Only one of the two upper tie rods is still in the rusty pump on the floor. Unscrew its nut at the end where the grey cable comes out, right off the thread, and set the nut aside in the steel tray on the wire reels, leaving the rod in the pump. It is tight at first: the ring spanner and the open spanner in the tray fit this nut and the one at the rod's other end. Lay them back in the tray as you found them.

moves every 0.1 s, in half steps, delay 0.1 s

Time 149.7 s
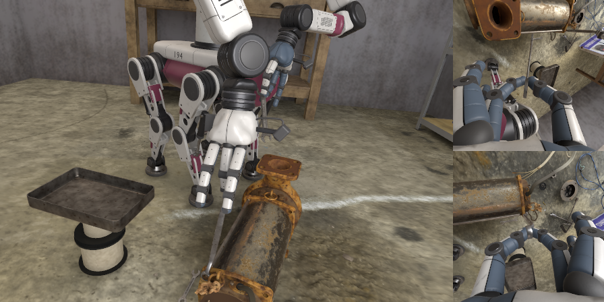C525 R507572363496598480465479409000t500495643i523578645m500505646r477578645e472445383 L530547458467587463466453419000t500506643i523422645m500490646r477423645e607493534

R524502491
R506498498
hold
hold
R500508500 Lt500475485m500544465
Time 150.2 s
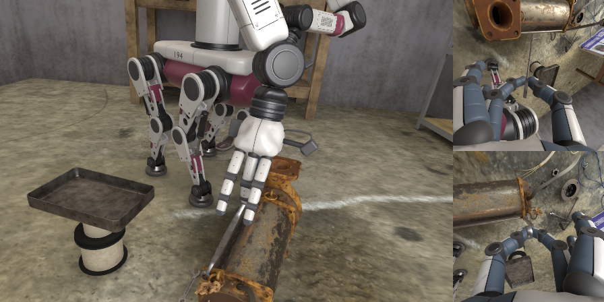C525 R513573361488598482467479408000t500495643i523578645m500505646r477578645e482447383 L530547458467587463466453419000t500506643i523422645m500490646r477423645e607493534

R492518504
R467512512496500490500
R435502521493500480500
R406504532489500469500
R392512539490500465500
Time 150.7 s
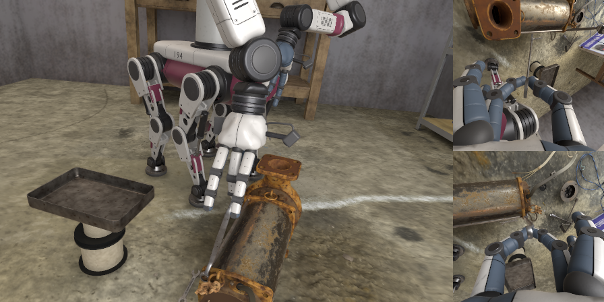C525 R504572365501597477464479409000t500495642i523578645m500505645r477578645e467445383 L530547458467587463466453419000t500506643i523422645m500490646r477423645e607493534

R392524539490502465500
R400534533489502469500
R411540528491500472500
R423546522493500474500
R431550521493500478500
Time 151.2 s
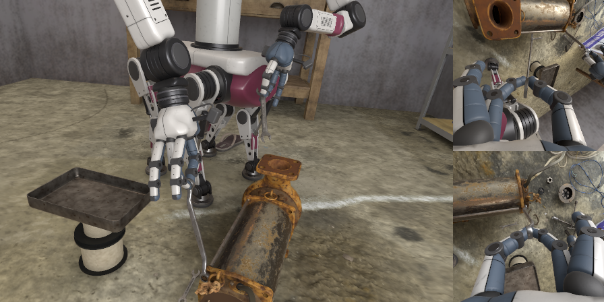C525 R481576373528590466458480412000t500495642i523578645m500505646r477578645e438449396 L530547458467587463466453419000t500506643i523422645m500490646r477423645e607493534

R437554521493500478500
R441560519493500478500
R445564517493500476500
R453566518493500476500
R459570516493500476500
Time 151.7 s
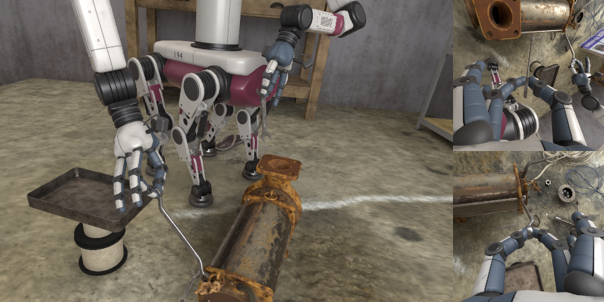C525 R466586378545580460454482413000t500495642i523578645m500505645r477578645e432458405 L530547458467587463466453419000t500506643i523422645m500490646r477423645e607493534

R467558514495500480500
R479530511497500488500
R494498504500500502500
R516470495505500514500
R537450486509500522500
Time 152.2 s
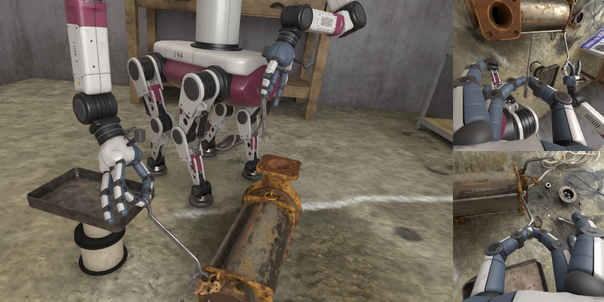C525 R462591380551575458453483413000t500495643i523578645m500505646r477578645e434468411 L530547458468587463466453419000t500506643i523422645m500490646r477423645e607493534

R549444480511500527500
R557444479511500527500
R563448479511498527500
R565456479511498525500e530452453
R565464479509500522500e546462450
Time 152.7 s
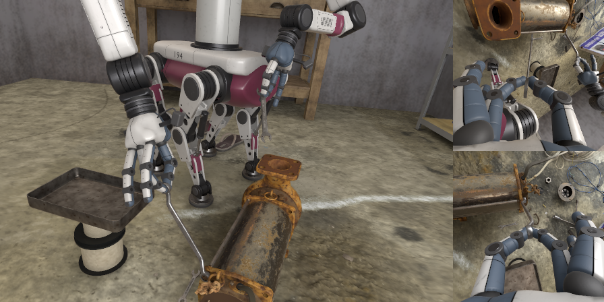C525 R476577375532588466457481412000t500495643i523578645m500505646r477578645e434450399 L530547458468587463466453419000t500506643i523422645m500490646r477423645e607493534

R565468475509500522500
R573474473511500527500
R582478470511500529500
R592486466510498533500
R602496461512498535500
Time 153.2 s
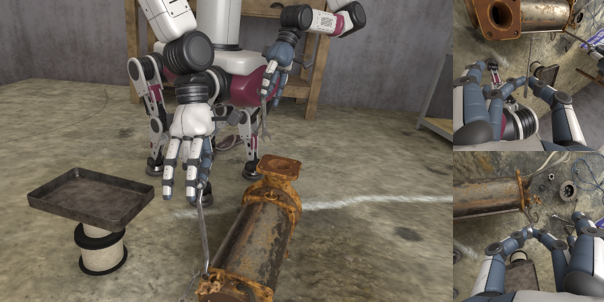C525 R493572369512596473461480410000t500495643i523578645m500505646r477578645e448445389 L530547458468587463466453419000t500506643i523422645m500490646r477423645e607493534

R600504459512500535500e658504469
R588510464511500531500e639516490
R559516479507500520500e594522502
R524522491e548522508
R484516505496500496500e490508504
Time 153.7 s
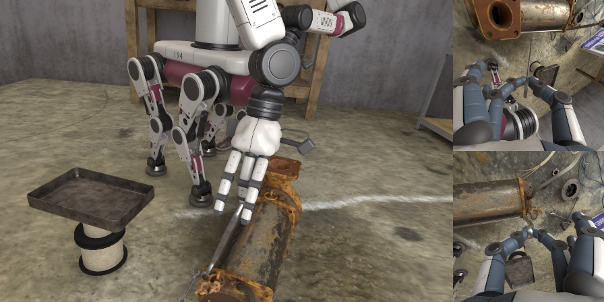C525 R513574361488598483466480408000t500495643i523578645m500505646r477578645e482446382 L530547458467587463466453419000t500506643i523422645m500490646r477423645e607493534

R449504518493500484500e434492499
R417504528491500474500e382492504
R396508535490500467500e347502521
R390518539488500465500
R396530535490502467500
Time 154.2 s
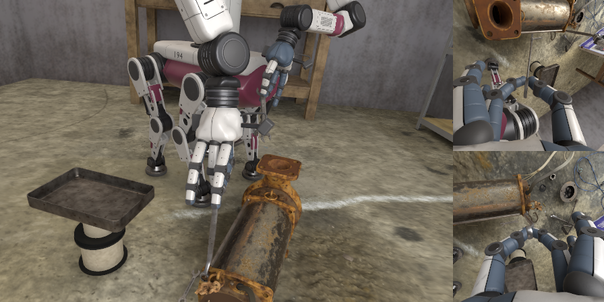C525 R498572367508596474462479410000t500495642i523578645m500505645r477578645e463445384 L530547458467587463466453419000t500506643i523422645m500490646r477423645e607493534

R405538530491502470500
R417544524491500474500
R427550523491500476500
R435552521493500476500
R437560519493500476500
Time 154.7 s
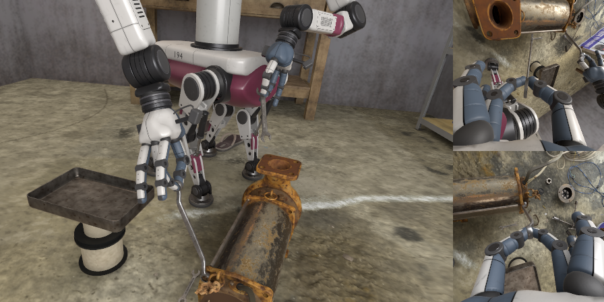C525 R477578375532588465457480412000t500495642i523578645m500505646r477578645e436450397 L530547458467587463466453419000t500506643i523422645m500490646r477423645e607493534

R441566519491500476500e498568542
R449568520491500476500
R459568518493500476500
R465564516495500478500
R477536513497500486500
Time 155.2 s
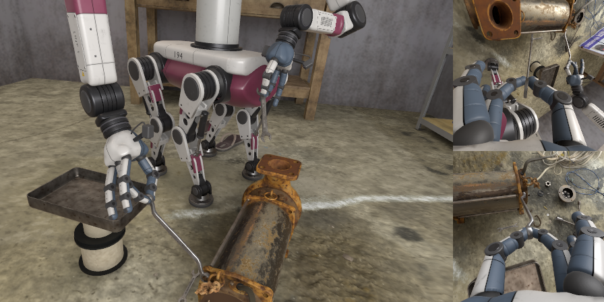C525 R462591380551575458453484413000t500495642i523578645m500505645r477578645e434466408 L530547458467587463466453419000t500506643i523422645m500490646r477423645e607493534

R490504506500500498500
R510474494505500512500
R533452488509500522500
R549444484511500527500
R555444481511500527500
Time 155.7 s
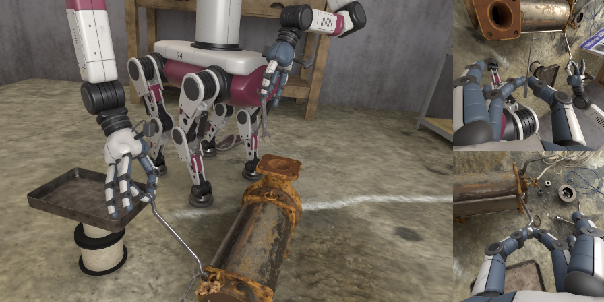C525 R466585378544580460454483413000t500495643i523578645m500505646r477578645e433459405 L530547458467587463466453419000t500506643i523422645m500490646r477423645e607493534

R561448479509498526500
R565454479509498524500
R565462479509500522500
R563468477509500522500
R571472473511500525500
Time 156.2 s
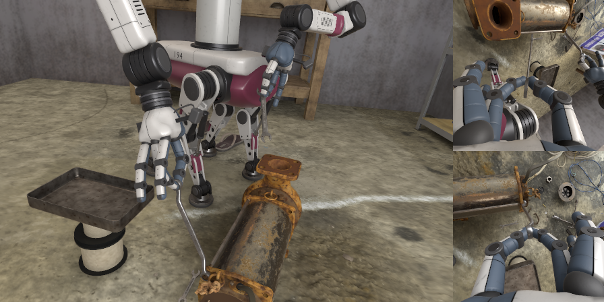C525 R480575373527590467458480412000t500495643i523578645m500505646r477578645e436449397 L530547458468587463466453419000t500506643i523422645m500490646r477423645e607493534

R582476470511500529500
R590484466511500531500
R600494461512498535500
R602502459512498535500
R594508462511500531500
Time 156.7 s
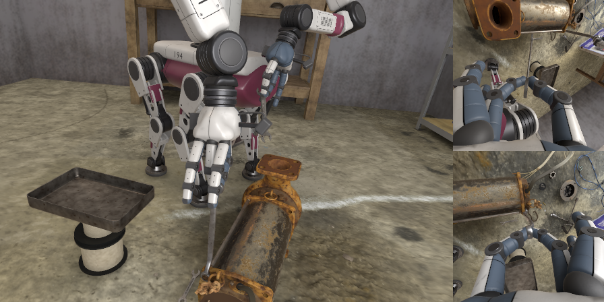C525 R503571365501597478464480409000t500495643i523578645m500505646r477578645e460445385 L530547458468587463466453419000t500506643i523422645m500490646r477423645e607493534

R567514475507500522500
R533520490504500510500
R492518504498500498500
R455506514495500486500
R425502527491500476500
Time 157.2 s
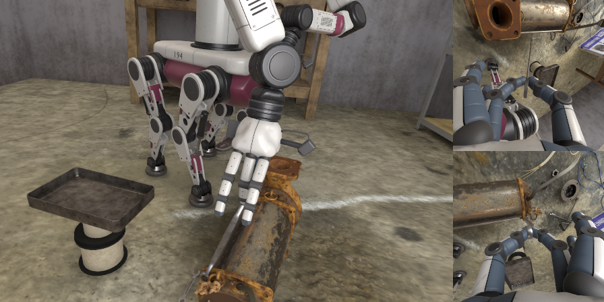C525 R512574362490598481466479408000t500495643i523578645m500505645r477578645e482448383 L530547458467587463466453419000t500506643i523422645m500490646r477423645e607493534

R400506535490502467500
R392516539488502463500
R396528535490500465500
R404536532489500469500
R417542528491500474500
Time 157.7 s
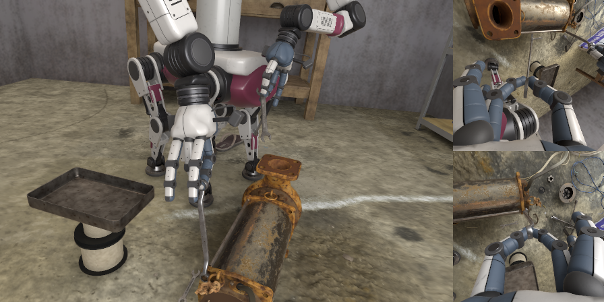C525 R490573370519594470460479411000t500495642i523578645m500505645r477578645e449446389 L530547458467587463466453419000t500506643i523422645m500490646r477423645e607493534

R427548523493500476500
R435548521493500476500
R439556519493500478500
R443562519493500478500
R449564518493500476500
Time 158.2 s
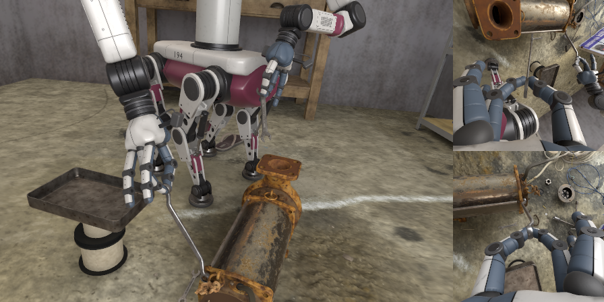C525 R471581376538584462456481412000t500495642i523578645m500505645r477578645e433454402 L530547458467587463466453419000t500506643i523422645m500490646r477423645e607493534

R455568518493500476500
R463568516493500476500
R479552511495500482500
R498528504
hold
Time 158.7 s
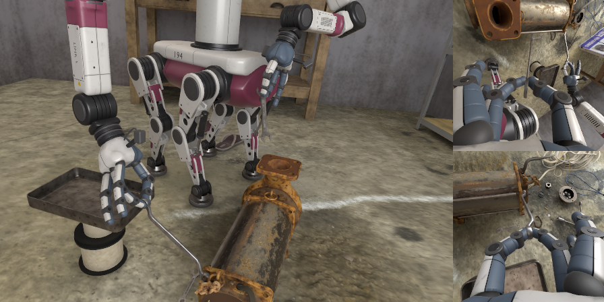C525 R460594381554572457453484413000t500495643i523578645m500505645r477578645e435472413 L530547458467587463466453419000t500506643i523422645m500490646r477423645e607493534

R510510498
hold
R508508500
R500502502
R498490500504500504500
R514470495507500514500
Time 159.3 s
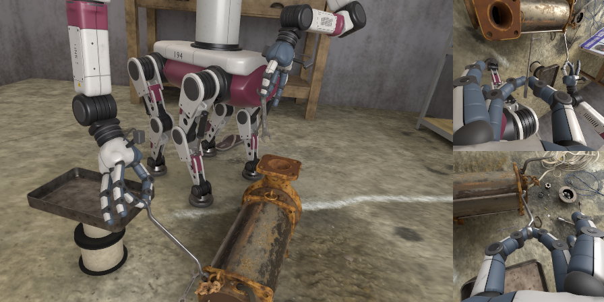C525 R460593381554572457452484414000t500495643i523578645m500505645r477578645e435473414 L530547458467587463466453419000t500506643i523422645m500490646r477423645e607493534

R535450486509500522500
R549442482511500527500
R557442479511498527500
R561446479511498525500
R563456479509498522500e528454455
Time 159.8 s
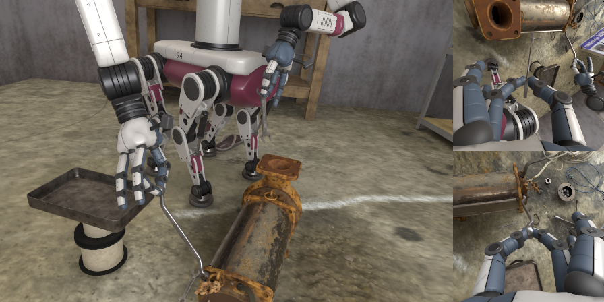C525 R472580376536586464456481412000t500495643i523578645m500505646r477578645e432452402 L530547458467587463466453419000t500506643i523422645m500490646r477423645e607493534

R565464479509500522500e544462452
R565466475509500524500e554468452
R573472473511500527500
R582478470511500529500
R592484466511500531500
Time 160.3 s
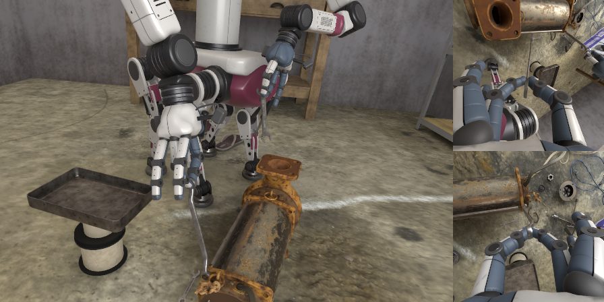C525 R490572370515595472460480410000t500495643i523578645m500505646r477578645e448445389 L530547458468587463466453419000t500506643i523422645m500490646r477423645e607493534

R602494459512498535500e642496455
R602502459512498535500
R592508464511500531500
R563514475507500520500
R529522489
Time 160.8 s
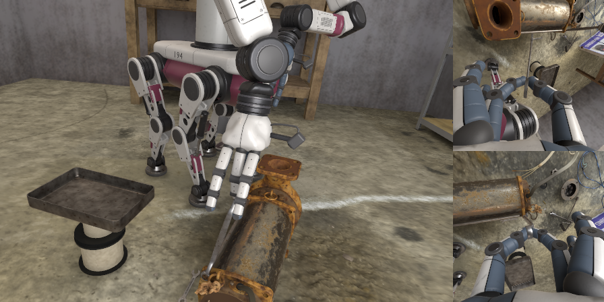C525 R512573361489598483466480408000t500495643i523578645m500505646r477578645e482446382 L530547458467587463466453419000t500506643i523422645m500490646r477423645e607493534

R488516503496500496500
R453504516493500486500
R421502526491500476500
R398508535490502467500
R392516539488502463500
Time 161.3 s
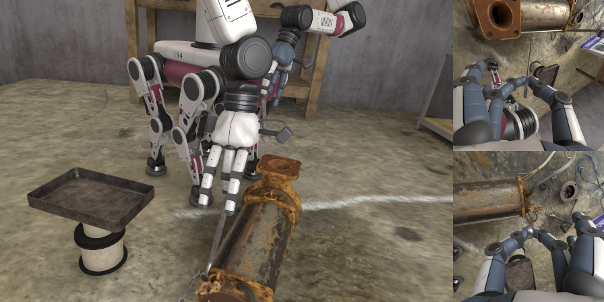C525 R501572366504597476463479409000t500495642i523578645m500505646r477578645e464444383 L530547458467587463466453419000t500506643i523422645m500490646r477423645e607493534

R396528535488500467500
R405536530489500469500
R417542526491500474500
R427548523493500476500
R435550519493500476500
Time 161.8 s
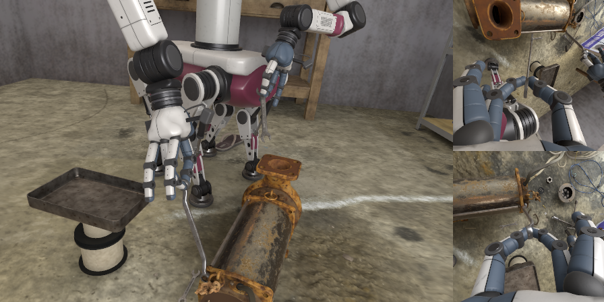C525 R481576373528590466458480411000t500495642i523578645m500505646r477578645e440448394 L530547458467587463466453419000t500506643i523422645m500490646r477423645e607493534

R435558519493500476500
R441564519491500476500
R447566520491500476500
R457568518493500474500
R463564516495500476500
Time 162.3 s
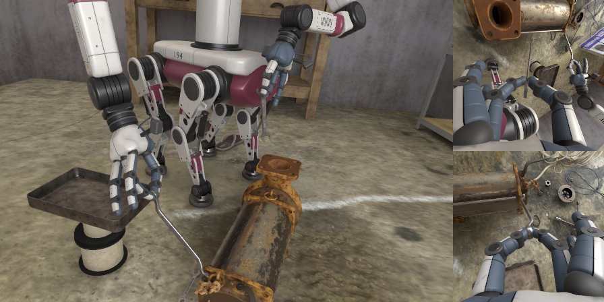C525 R463589379549577459454483413000t500495642i523578645m500505645r477578645e434465408 L530547458467587463466453419000t500506643i523422645m500490646r477423645e607493534

R475538513497500486500
R488508509500500498500
R508476498503502512500
R529454489507502522500
R547444480511500527500
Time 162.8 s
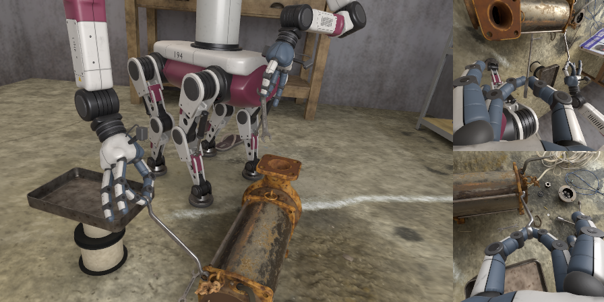C525 R463589380548577458453483414000t500495643i523578645m500505646r477578645e433464408 L530547458467587463466453419000t500506643i523422645m500490646r477423645e607493534

R555444479511498527500
R561446479511498525500
R565454479511500525500
R565460479509500522500
R565466477509500522500
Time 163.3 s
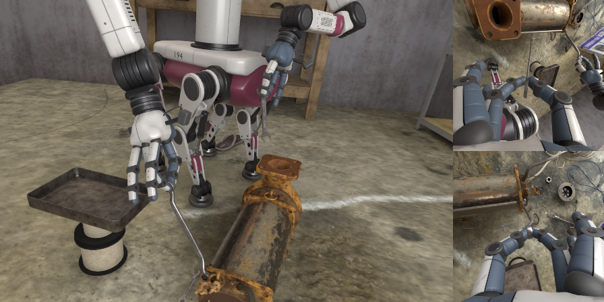C525 R477577375531589466457481412000t500495643i523578645m500505646r477578645e433451400 L530547458467587463466453419000t500506643i523422645m500490646r477423645e607493534

R571472473509500524500
R581476472511498527500e584480450
R588482468513498531500e609484447
R600490461512500535500e638494450
R604500459512500535500e652504463
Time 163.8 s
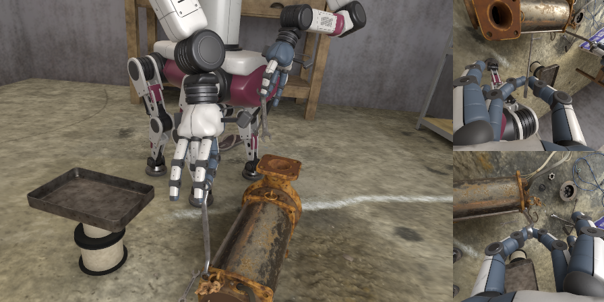C525 R496571367508596475462480410000t500495643i523578645m500505646r477578645e452445387 L530547458468587463466453419000t500506643i523422645m500490646r477423645e607493534

R594506462511500531500e643512481
R569514473507500522500
R537520488503500512500
R498518502500500500500
R459506514495500486500
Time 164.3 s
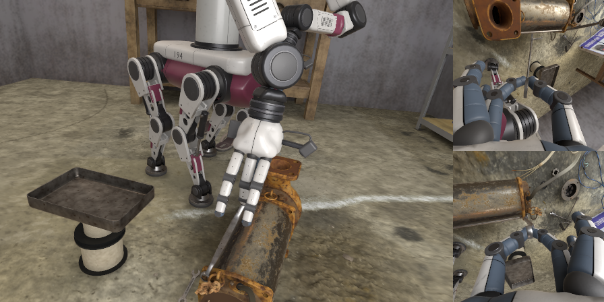C525 R513574361489598482466479408000t500495643i523578645m500505646r477578645e482448383 L530547458467587463466453419000t500506643i523422645m500490646r477423645e607493534

R427502525491500476500
R402506533490500467500
R394514539488500465500
R396526537488502465500
R404534532490502467500
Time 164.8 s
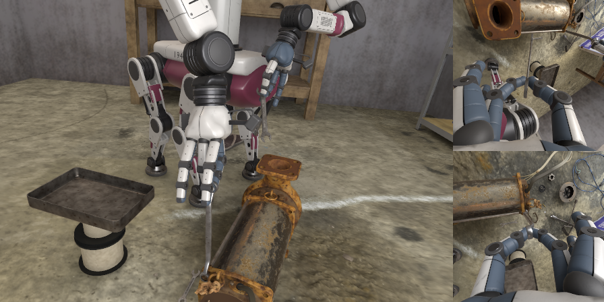C525 R492572369515594471461479411000t500495642i523578645m500505646r477578645e449446389 L530547458467587463466453419000t500506643i523422645m500490646r477423645e607493534

R415542528491500472500
R427546523493500476500
R435548521493500478500
R439554519493500478500
R441560519493500478500
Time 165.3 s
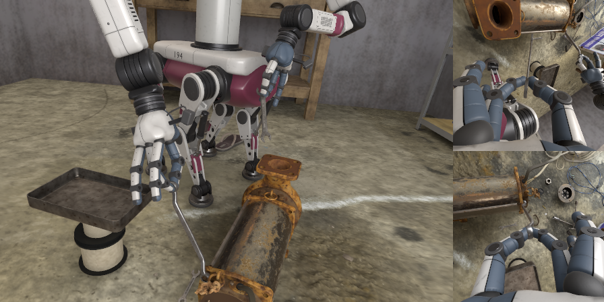C525 R475579375535587464456481412000t500495642i523578645m500505646r477578645e434451399 L530547458467587463466453419000t500506643i523422645m500490646r477423645e607493534

R445564519493500476500
R453566518493500476500
R461568516493500476500
R471548515495500482500
R481520511
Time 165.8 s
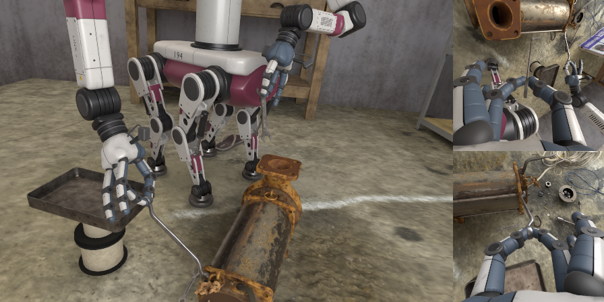C525 R461592380553574458453484413000t500495643i523578645m500505645r477578645e434468411 L530547458467587463466453419000t500506643i523422645m500490646r477423645e607493534

R498488502502500506500
R520462491507500518500
R541446484509500524500
R553442480511500527500
R559444479511500527500
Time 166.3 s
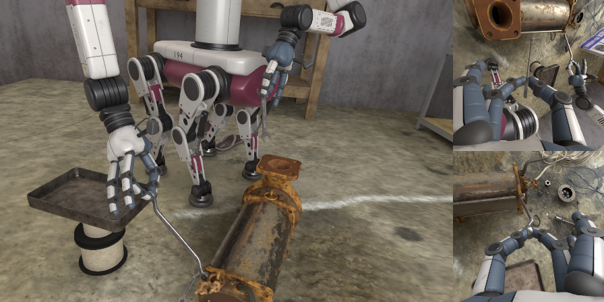C525 R467584378542582461454482413000t500495643i523578645m500505646r477578645e431458405 L530547458467587463466453419000t500506643i523422645m500490646r477423645e607493534

R563450479511500525500e516444457
R565458479509498522500e534456454
R563464477509498522500e544464454
R569468473509500524500
R577474472511500527500
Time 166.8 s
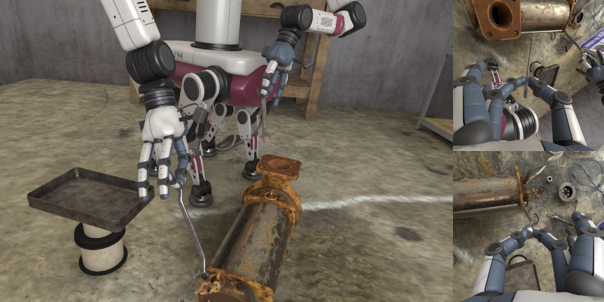C525 R482574373525591468459481411000t500495643i523578645m500505646r477578645e437448396 L530547458468587463466453419000t500506643i523422645m500490646r477423645e607493534

R586478468511500529500
R598488463512500533500
R606496457512500537500e654498457
R600502461510500533500
R583508470509500526500
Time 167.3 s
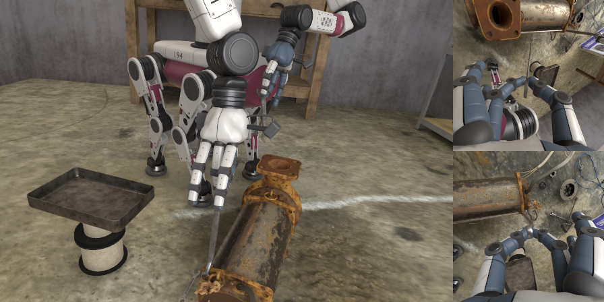C525 R505571364498598479464479409000t500495643i523578645m500505646r477578645e465444383 L530547458467587463466453419000t500506643i523422645m500490646r477423645e607493534

R555506481505500514500
R526502491
hold
hold
hold
R502508500
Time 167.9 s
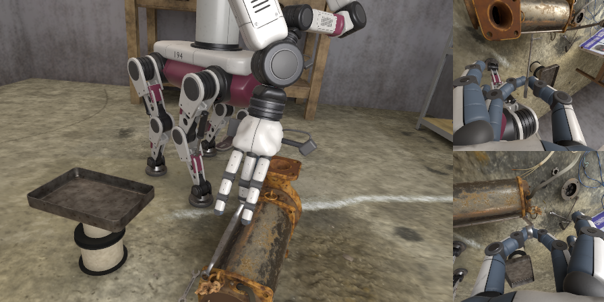C525 R513573361488598483466480408000t500495643i523578645m500505646r477578645e483446382 L530547458467587463466453419000t500506643i523422645m500490646r477423645e607493534

R496516502
R469510511494500490500
R437502521493500480500
R408504532489500469500
R394510539488500465500
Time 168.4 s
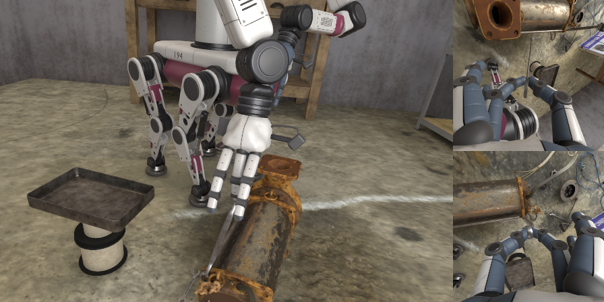C525 R506572364498598478465479409000t500495642i523578645m500505646r477578645e468444383 L530547458467587463466453419000t500506643i523422645m500490646r477423645e607493534

R394522539490500465500
R402532533490502467500
R413538528491500472500
R423544524493500474500
R431548521493500476500
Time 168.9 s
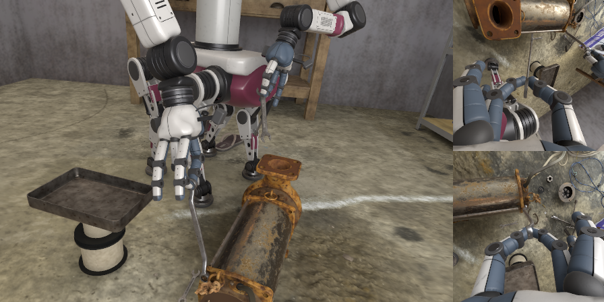C525 R483575372526591467459480411000t500495642i523578645m500505646r477578645e438449395 L530547458467587463466453419000t500506643i523422645m500490646r477423645e607493534

R435552521491500476500
R439560519491500476500
R443564519493500476500
R451566518493500474500
R459568516493500474500
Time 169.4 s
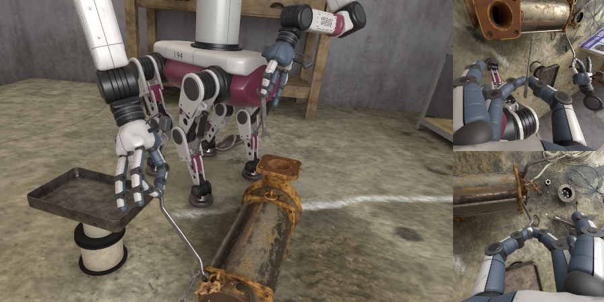C525 R467585378543581461455482413000t500495642i523578645m500505646r477578645e432459405 L530547458467587463466453419000t500506643i523422645m500490646r477423645e607493534

R471550515495500482500
R481522511498500492500
R496490502502502504500
R518464493505502516500
R539446484509500524500
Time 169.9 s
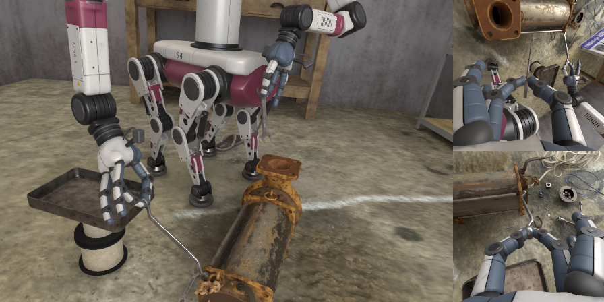C525 R460592381553573457452484414000t500495643i523578645m500505646r477578645e435471412 L530547458467587463466453419000t500506643i523422645m500490646r477423645e607493534

R551442480511498527500
R557444479511500527500
R563448479511500525500
R565456479511498525500
R565462477509498522500
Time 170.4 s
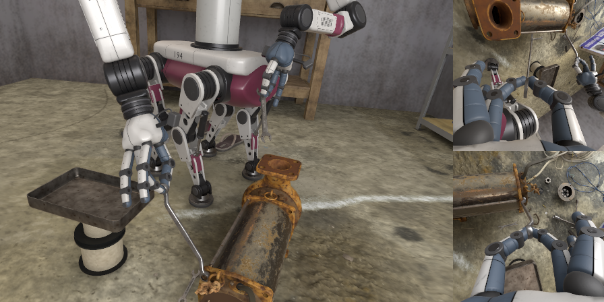C525 R475578375533588465456481412000t500495643i523578645m500505646r477578645e434450399 L530547458467587463466453419000t500506643i523422645m500490646r477423645e607493534

R567468475509500524500
R575474471509500526500e574478451
R585478470511500529500e593482448
R596486464513500531500
R604496459512500535500
